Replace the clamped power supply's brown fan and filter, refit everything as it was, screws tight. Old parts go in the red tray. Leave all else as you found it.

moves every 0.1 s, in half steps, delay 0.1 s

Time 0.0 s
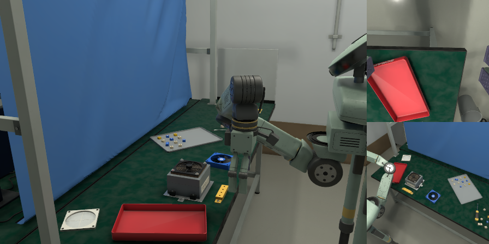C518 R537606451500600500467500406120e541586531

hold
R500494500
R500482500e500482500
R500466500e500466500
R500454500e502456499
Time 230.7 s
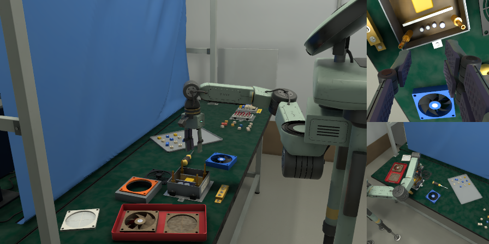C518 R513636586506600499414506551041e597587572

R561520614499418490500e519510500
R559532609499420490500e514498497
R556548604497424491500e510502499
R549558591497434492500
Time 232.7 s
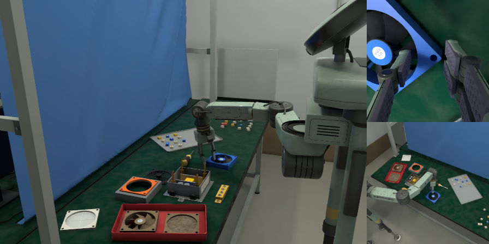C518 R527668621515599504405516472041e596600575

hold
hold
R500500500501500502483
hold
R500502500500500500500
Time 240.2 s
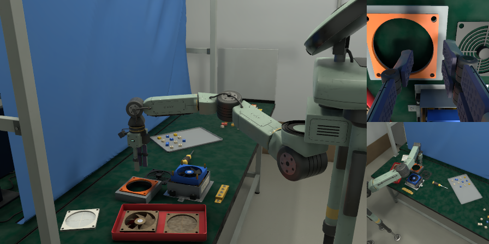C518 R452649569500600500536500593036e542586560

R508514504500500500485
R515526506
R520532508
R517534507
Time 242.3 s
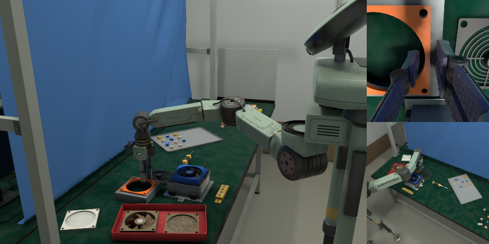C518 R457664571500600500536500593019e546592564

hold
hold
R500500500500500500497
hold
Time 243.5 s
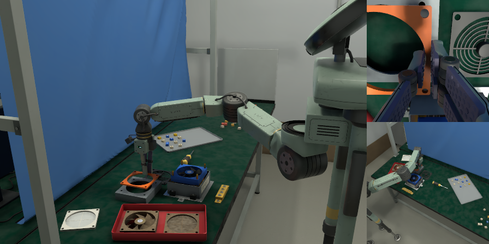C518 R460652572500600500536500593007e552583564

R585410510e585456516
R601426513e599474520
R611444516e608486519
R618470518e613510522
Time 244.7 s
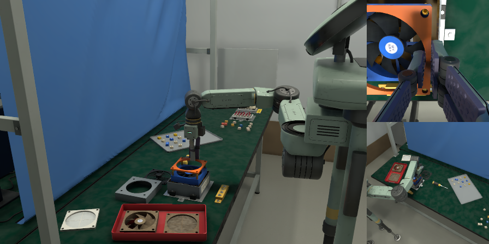C518 R508646578500600500535500594007e598584571

hold
hold
R498504501
R498508501
R500512500
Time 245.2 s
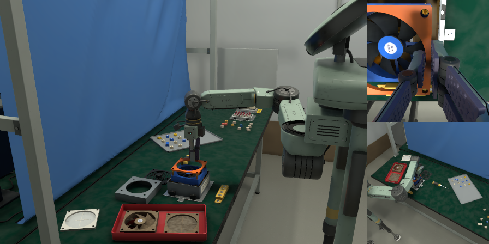C518 R508646578500600500535500594007e598585572

R500510500
R500506500
hold
hold
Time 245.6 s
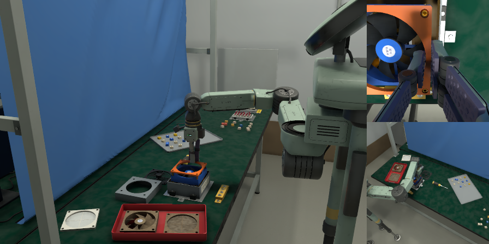C518 R508648578500600500535500594007e598586572

hold
R500508500
R500516500
R500520500
R500516500
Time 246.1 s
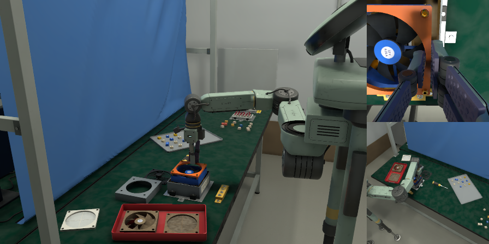C518 R508650578500600500535500594007e598587572

R500510500
hold
hold
R500500500500500500508
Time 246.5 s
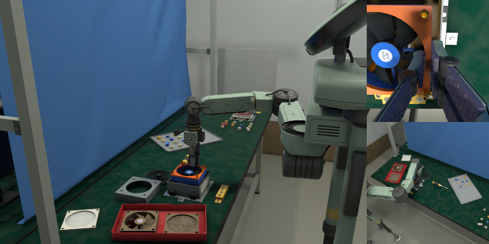C518 R508652578500600500535500594007e598587572

hold
R500498500
hold
hold
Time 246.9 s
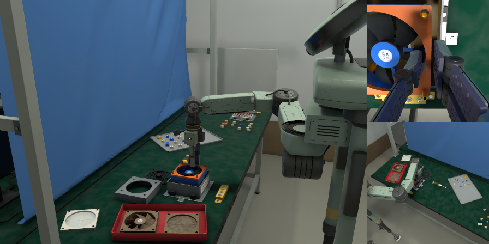C518 R508651578500600500535500594015e598587572

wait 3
R498476501500500500520
R489454499
R451452493
R410470488
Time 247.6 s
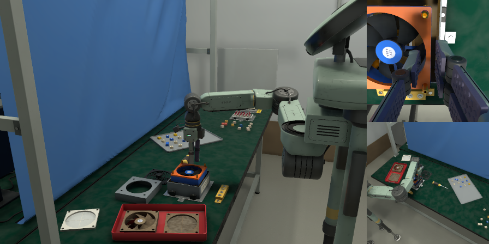C518 R506645578500600500535500594025e594584572

R384486486
R379498485
R379508484
R377514484
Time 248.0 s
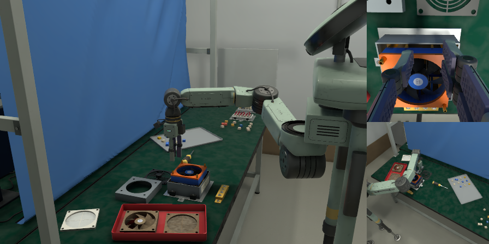C518 R481642575501600500535500594035e568584570

R381522485
R392528485
R417532490
R448530496
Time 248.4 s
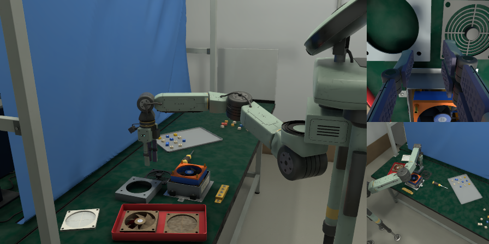C518 R457647571501600499535500594035e545589562

R477520499
hold
hold
hold
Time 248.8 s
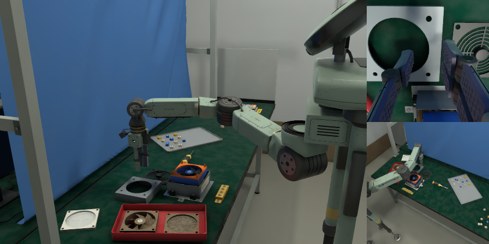C518 R453650571500600500535500594035e542591561

R510520505
R520540508
R522554509
R517556507
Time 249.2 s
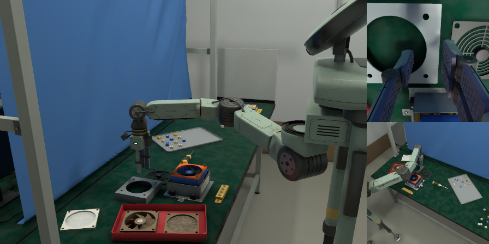C518 R455656572500600500535500594035e546594564

R508548504
R503534501
R500520500
hold
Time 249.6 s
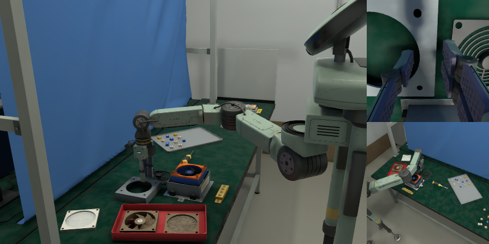C518 R457665573500600500535500594035e547598565

hold
hold
R500500500501500502483
hold
hold
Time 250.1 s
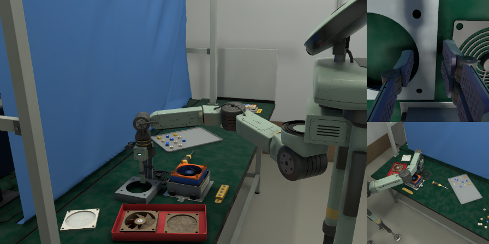C518 R457665573499600500535500594032e547598565

hold
hold
hold
R500500500500500500494
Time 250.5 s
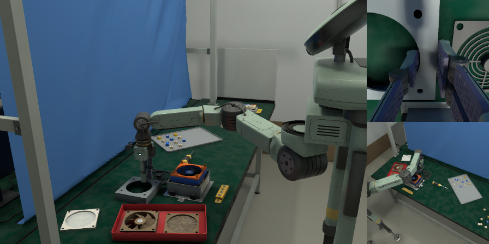C518 R457665573499600500535500594022e547598565

hold
hold
hold
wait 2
R503476501
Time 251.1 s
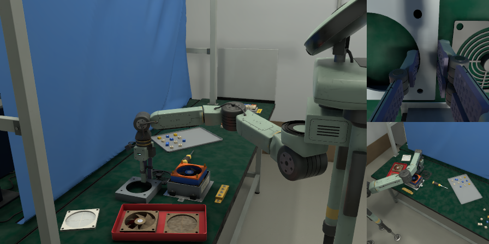C518 R457665573499600500535500594022e547598565

R504448501
R513412502
R524390503
R537382504
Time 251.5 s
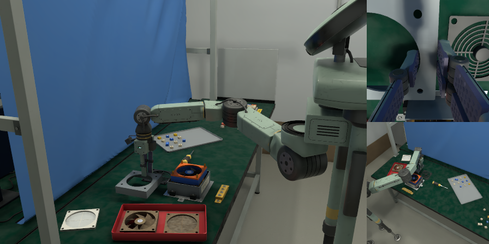C518 R459652573499600501535500594022e550589565

R548388505
R562394509
R575400511
R590414512
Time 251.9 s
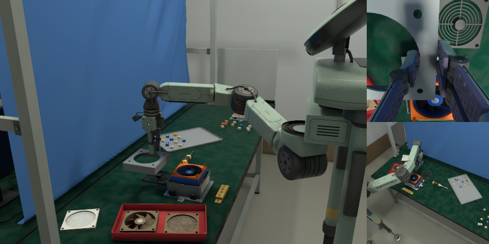C518 R470628575499600501535499594022e563577566

R601432513
R613462515
R618496518
R604544516
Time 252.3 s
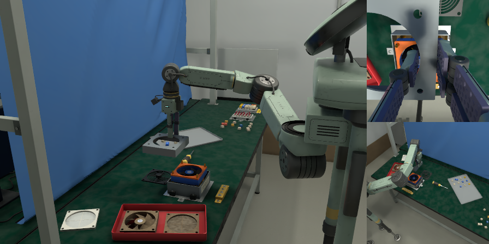C518 R493617578499600501535499594022e585572568

R582582511e583544515
R551606506
R527608504
R511586501497500499500
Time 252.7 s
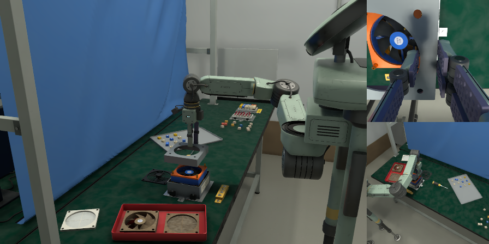C518 R507635580499600501535500594022e598582571

R504560499
R500530500
hold
hold
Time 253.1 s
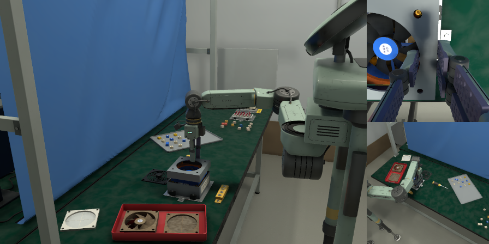C518 R508646580500600500535500594022e598586572

hold
R500500500
R499504498
R499508498
R499510498
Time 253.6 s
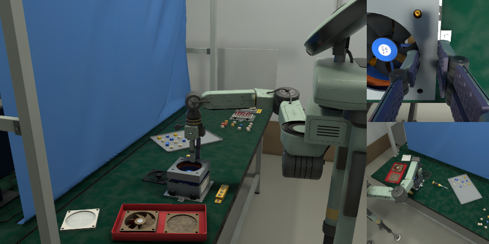C518 R508647580500600500535500594022e598586572

R500510500
R500510500
R500510500
R502510499
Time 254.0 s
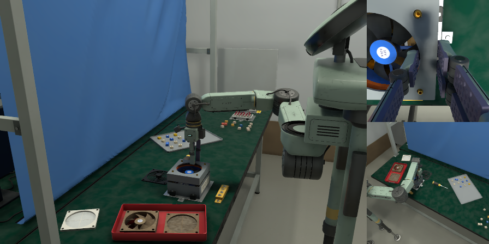C518 R508649580500600500535500594022e598587572

R502508499
hold
hold
R500500500499500498510
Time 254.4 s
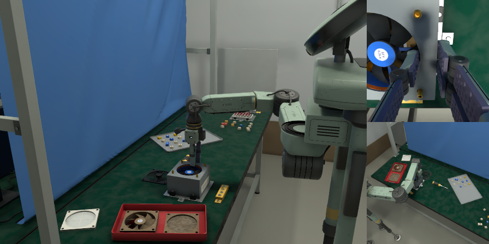C518 R508651580499600500535500594022e599588572

R500500500499500498508
hold
R500498500
hold
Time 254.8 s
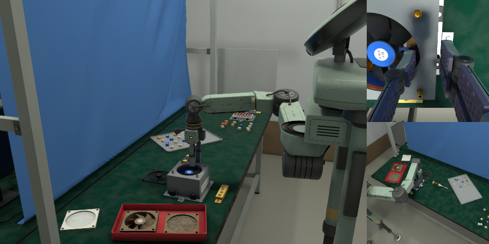C518 R508651580500600500535500594030e598588572

hold
hold
hold
R495478497500502500500
R484456491500506500500
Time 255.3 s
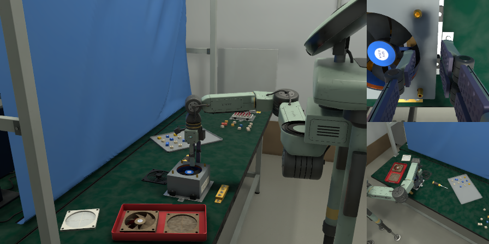C518 R508649580500600500536500593030e598587572

R453456467500516500500
R420474442500528500500
R399488432500534500500
R396496429500534500500
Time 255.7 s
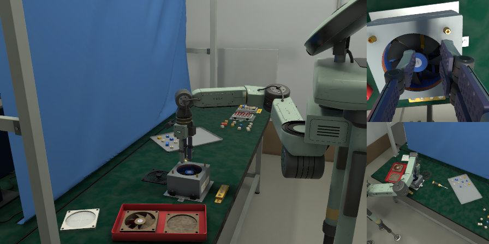C518 R493642569500600500552500585030e583582571

R396500429500536500500
R398502429501536502500
R398506429501534502500
R396508429501536502500
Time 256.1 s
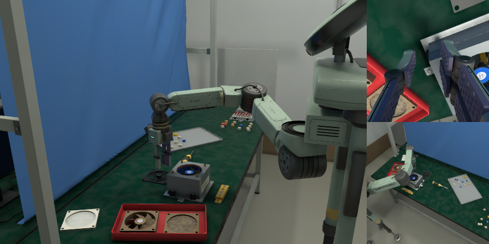C518 R471643554500600500572500569030e560580566

R394512428501536502500
R396514429501536502500
R399516430501536502500
R396518429501536502500
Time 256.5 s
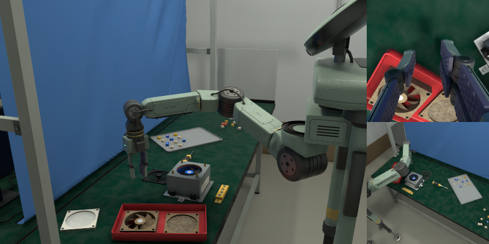C518 R448645538501600500589500547030e537582555

R399520430501534502500
R396524429501534502500
R399530432501534502500
R408534438501532502500
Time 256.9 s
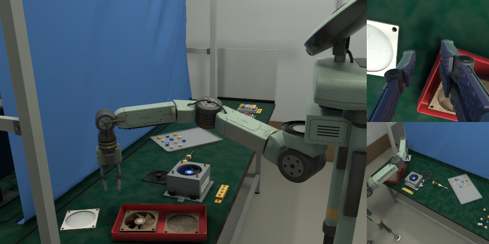C518 R427650523501600500597499523030e516589536

R432536455501524502500
R457532472501516502500
R480520490
hold
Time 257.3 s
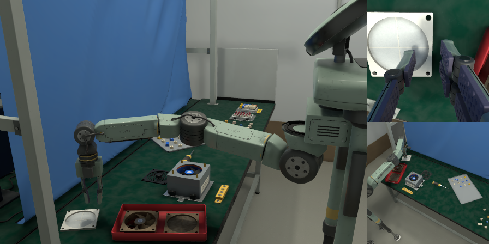C518 R416657516501600500599499510030e506595522

R499500503
hold
R500502500500500500490
R504518494
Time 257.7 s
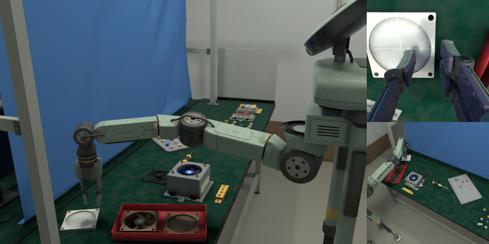C518 R416657516500600500599500510030e506595522

R511536490
R513550489
R509554491
R504548494
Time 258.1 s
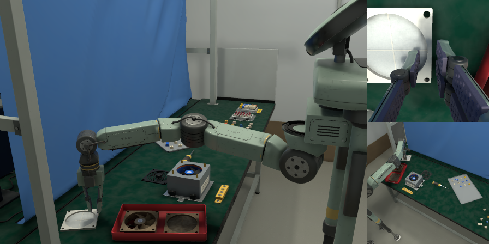C518 R418666514500600500600500510020e507598526

R501540497
R500522500
hold
hold
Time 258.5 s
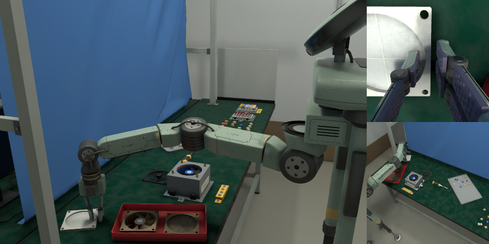C518 R418672513500600500599500510020e507601526

R500498500501498502487
hold
R500500500500500500500
hold
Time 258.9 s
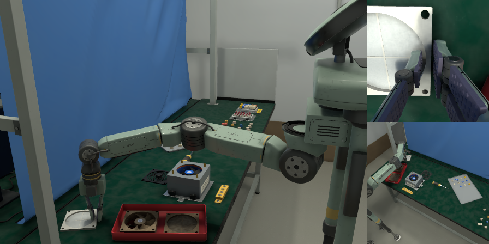C518 R418671513500600500599500511008e508601526

hold
hold
R502500499500500500497
R502496499
R508478504500502500500
